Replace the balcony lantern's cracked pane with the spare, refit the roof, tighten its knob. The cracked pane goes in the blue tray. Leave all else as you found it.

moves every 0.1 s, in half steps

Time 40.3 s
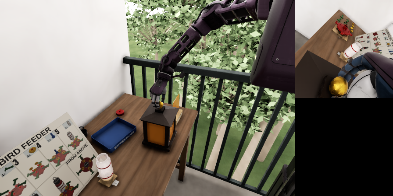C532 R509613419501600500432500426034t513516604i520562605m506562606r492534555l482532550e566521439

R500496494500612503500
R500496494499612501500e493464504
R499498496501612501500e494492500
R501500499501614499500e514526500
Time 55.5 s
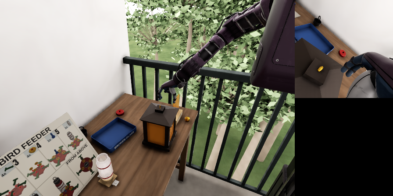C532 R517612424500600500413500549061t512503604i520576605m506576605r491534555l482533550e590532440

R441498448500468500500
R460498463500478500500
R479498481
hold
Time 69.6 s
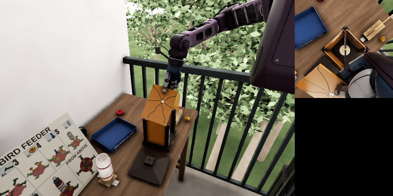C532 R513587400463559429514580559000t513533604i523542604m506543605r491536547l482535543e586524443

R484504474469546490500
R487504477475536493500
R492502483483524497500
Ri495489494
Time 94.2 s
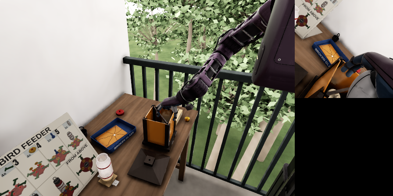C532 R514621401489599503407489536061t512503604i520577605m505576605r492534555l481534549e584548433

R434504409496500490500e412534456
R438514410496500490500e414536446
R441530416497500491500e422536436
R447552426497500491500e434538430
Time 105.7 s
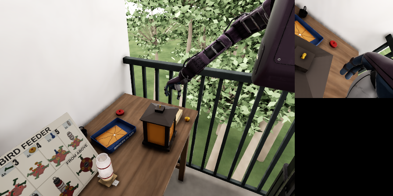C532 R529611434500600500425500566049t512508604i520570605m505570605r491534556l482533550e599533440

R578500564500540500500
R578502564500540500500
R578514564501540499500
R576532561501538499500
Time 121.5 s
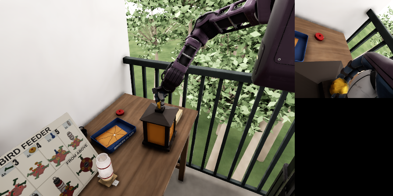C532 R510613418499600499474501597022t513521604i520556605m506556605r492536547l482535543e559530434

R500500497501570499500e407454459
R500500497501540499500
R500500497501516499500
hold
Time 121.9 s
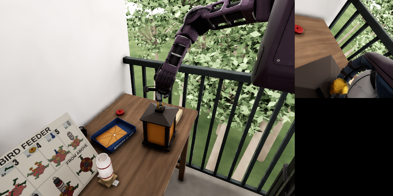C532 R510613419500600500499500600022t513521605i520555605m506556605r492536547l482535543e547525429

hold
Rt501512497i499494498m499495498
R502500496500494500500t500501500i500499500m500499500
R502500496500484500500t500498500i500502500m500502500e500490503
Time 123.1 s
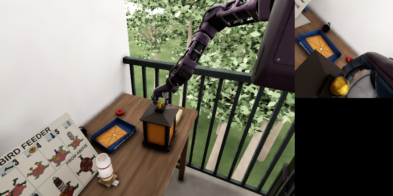C532 R510613418501600500407500537034t513516605i520563605m505563605r492533553l482534548e569524440

R496498498500384503500r500500502
R497498497499386501500r500501502l501499502
R499498499500386500500
R499498499500386500500
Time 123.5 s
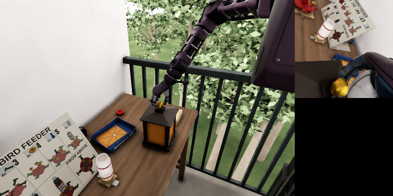C532 R510613418499600501409500458034t513516605i520563605m505563605r492534555l482533550e569517442

R499496499500386500500e452496484
R499496496499388499500e464524482
R503500497500388497500e468546478
R501500499501386499500e460552469
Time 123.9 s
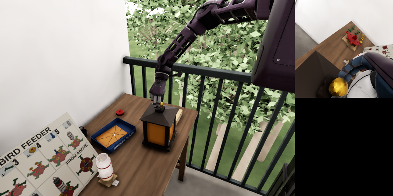C532 R509613418499600500467500406034t513516605i520563605m505563605r492534555l482533550e561520438

R503500497501388499500
R502498496500386497500
R500498494500386497500
R499498493500386500500
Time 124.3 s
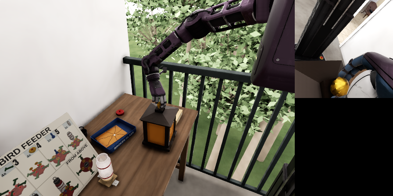C532 R509613419500600500544500410034t513516605i520563605m505563605r492534555l482533550e548527429

R502498493500386500500
R503498494501386499500e437490444
R502498496501386499500
R500498497501384499500
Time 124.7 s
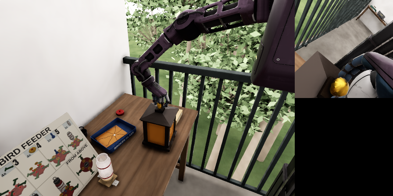C532 R510613418500600500595500469034t513516605i520563605m505563605r492534555l482533550e536526418

R502498496501386499500e467466473
R503498497500386500500e481464488
R503498497500388500500
R502500496500388500500e498480507
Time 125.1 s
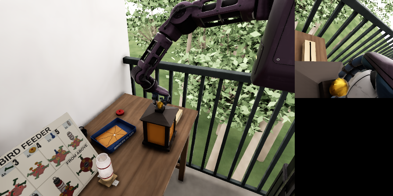C532 R510613418500600500588500547034t513516605i520563605m505563605r492534555l482533550e531520415

R500500497501388501500e507484516
R499498499501388501500e519486526
R501498499500388500500e523488530
R500498497500388500500e523484530
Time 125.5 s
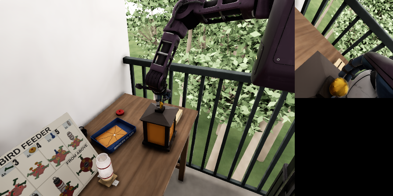C532 R510613418501600500528500596034t513516605i520563605m505563605r492534555l482533550e534517419

R500500497501386501500e531488536
R499498499501386501500e553498551
R500500497500390500500e581516566
R501500499500410500500e580518559
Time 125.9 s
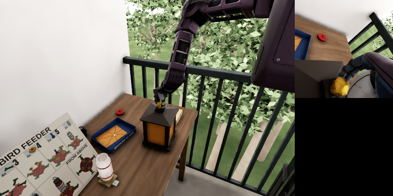C532 R510613418501600500453501588034t513516605i520563605m505563605r492534555l482533550e544516429

R503500500500430503500e569516545
R501500499500462503500
R499498499501486501500
hold
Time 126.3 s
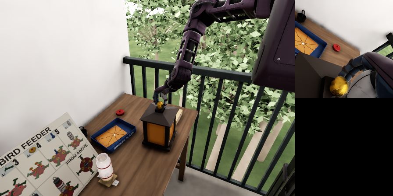C532 R510613418500600500433500574034t513516605i520563605m505563605r492534555l482533550e553518434

hold
hold
hold
hold
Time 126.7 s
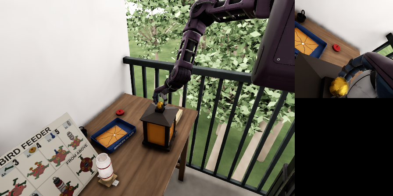C532 R510613418500600500433500574034t513516605i520563605m505563605r492534555l482533550e553518435

R500500500
hold
hold
hold
R500498497500502500500t500506500i500495500m500495500e508508503
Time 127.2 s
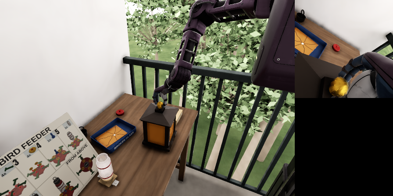C532 R510613419500600500433500575034t513516605i520563605m505563605r492534555l482533550e553518435

R500498497500506500500e513512505
R500498497500512500500i500495500m500495500e511514503
R500498497500518500500t500500499i500495500m500495500
R499500499500534500500t500506498i500497499m500498499
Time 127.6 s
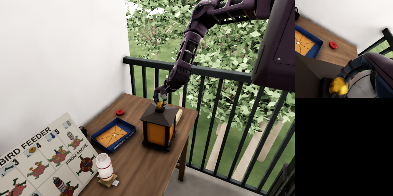C532 R510613419500600500441500581026t512519605i520558606m505557605r492534555l482533550e555520435

R500500497500554500500t501514496i499494498m500496498r500500498l500500498
R500500497500580500500t503522494i499492498m500493497e463518472
R500500497500602500500t504522494i499491498r500500497e439500458
R500498497500614500500l501500498e425488447
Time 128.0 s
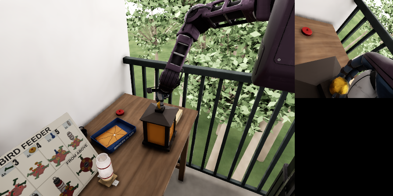C532 R510613418500600499496501600022t512522604i521557605m506556605r492534553l482533548e547523430

R499498499501616499500i498490497m499492497r500500498e421474439
R500498500501618499500r500500498l501500498e437480444
R500498500501618499500r500500498l500500498e455496455
R500498500500618500500
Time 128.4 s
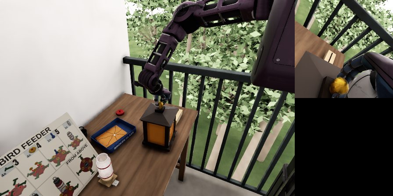C532 R510613418500600500570500572022t512522604i520557605m505556604r492533551l483533546e535520419

R500498500500616500500r500500498l500500498e493524484
R501498501500616500500e495520486
R501500499500614500500e495514489
R501500499501614501500r500501498l500501499e501514499
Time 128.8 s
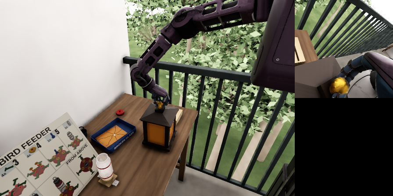C532 R510613418500600500600500498022t512522604i520557605m504556604r492533549l483533544e534524416

R501498499501616501500
R501498499500616500500
R503500500499616499500
R501500499500616500500t504521493r499501499l500501499
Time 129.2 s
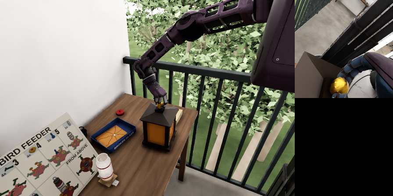C532 R509613418500600500567500426022t512522604i520557605m504556604r492534548l482534544e539527421

R501500499500616500500
R501500499500614500500
R501500499500616500500
R503498497501614501500
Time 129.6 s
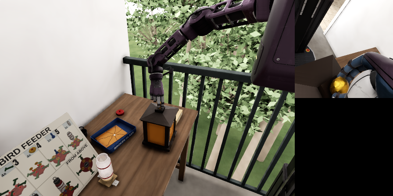C532 R509614419501600500493500400022t512522604i520557605m504556604r491535547l482535543e553525433

R503498497501616501500
R503500497500616503500
R502500496500616503500
R500498494499616501500
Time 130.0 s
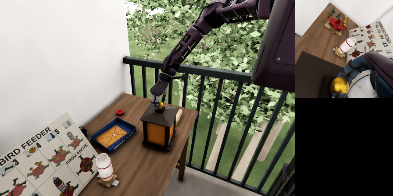C532 R510614419500600500423500437022t512522604i520557605m504556604r491535547l482535543e567520441

R499498496499616501500
R499498496501614501500e496486501
R499498496503614500500e514522500
R499500496501616499500i498490497m501494498r500501500e531558498
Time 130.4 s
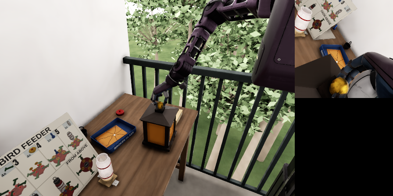C532 R510614419500600499401500513022t512521604i520557605m504555604r491535547l482535543e568518441

R500500497501614499500e529578490
R500498497501614499500
R500500497501614499500e464554470
R499500496500608500500e440532465
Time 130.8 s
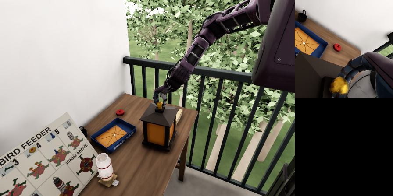C532 R510614418500600499440501580022t513522604i520557605m505556605r491536547l482535543e568531438

R497500494500604500500e404488461
R499500496501590499500e388458457
R499498499504574499500t504519494i498488497m500492497e401450458
R497498500503548500500e443472471
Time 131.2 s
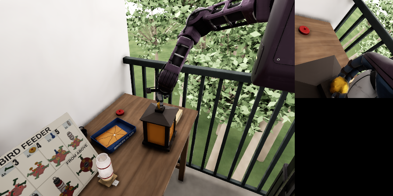C532 R510614418500600500494500600022t513522604i520558605m506557605r491536547l482535543e549526430

hold
hold
Rt504518495i498490497m500493498
R499498499501494499500t501509498i499496499m500497499
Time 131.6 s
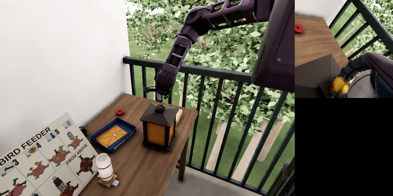C532 R510614418500600500499500600023t513521604i520557605m506556605r491536547l482535543e547525429

R499500499501484499500t499500500i500501500m500501500
R499500499500470500500t499498500i500503500m500503500
R499498499500450500500t500496500i500505500m500505500e511480515
R499500499500430500500e527484524
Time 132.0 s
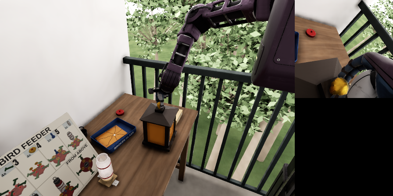C532 R510614418500600500473500596030t513518605i520561605m506560605r491536547l482535543e548523430

R500500497500410500500i500502500e564502539
R502500496499394501500e599514550
R503498497499388501500t500499500r500500501l500500502e610516548
R501498499501386501500m500501500r500498505l500499502
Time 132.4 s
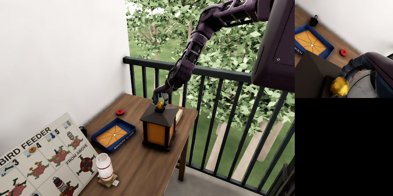C532 R510614419501600499416501555033t513517604i520562605m506561605r492536548l482535543e564524439

R499498499501384501500r500499504l500498505
R497498497499384501500l500499503
R497498497499386501500r500500502
R499498499500386500500l501500501
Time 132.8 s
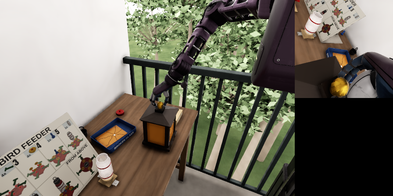C532 R510614418500600500403500478033t513516604i520562605m506562605r492534552l482533547e570519442

R499498499500384500500r500500502l501500501
R499498499500386500500l500500501e465506486
R499498496499388501500r500500502l500500501e474534484
R502500496499386499500l500500501e468544475
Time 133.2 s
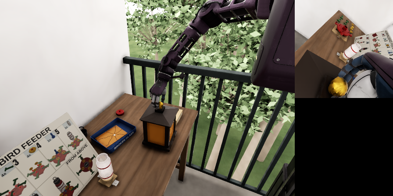C532 R509614418499600500448499414033t513516604i520562605m506562605r492534554l482533548e564519440

R504500496500386497500l500500501
R503498497501386499500r500500501l500500501
R500498494501388499500e431532450
R500498494501386499500r500499501
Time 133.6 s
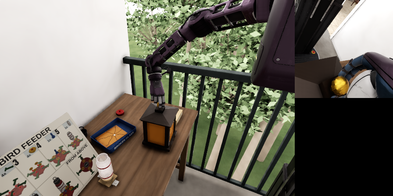C532 R509614419499600500525500403033t513516604i520562605m506562605r492534555l482533549e551527431

R502500493501388499500l501500501
R500498494500386500500e431502438
R502498493500386500500e433486443
R500496494501386499500
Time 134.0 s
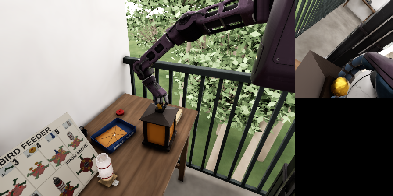C532 R510614418499600499587501450033t513516604i520562605m506562605r492533556l482533550e538528420

R502498496501384499500
R503498497501384499500
R503498497501386499500
R503498497500388500500e490468498
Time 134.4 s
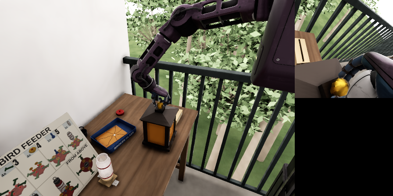C532 R510614418500600500596500529033t513516604i520562605m506562605r492533556l482533550e532522415

R500500497500388500500e500480508
R500500497500388500500e513484520
R500500497500386500500e520488528
R501498499501388501500e523486530
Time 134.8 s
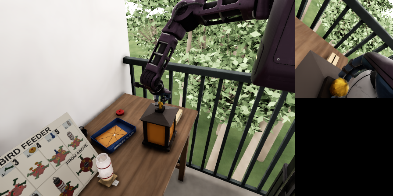C532 R510614418501600499546500589033t513516604i520562605m506562605r492533556l482533550e533518418

R500498497500388503500
R500498497500388503500e531486536
R500500497500386500500e560506556
R500500497500390500500e581518566
